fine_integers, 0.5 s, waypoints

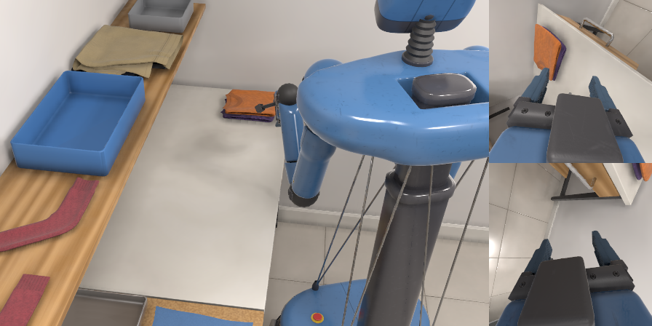R 487 -42 810, 59 20 -78, 74 25 62, 80. L 519 215 914, 67 -7 -74, -74 7 -67, 80. Base. Camera -1208 735 2083, 77 -18 -62, -21 -98 2
48748,-4153,80995,15457,21516,7522,8045,51900,21530,91406,-17175,18905,-7295,7974,0,0,0

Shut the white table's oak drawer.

done
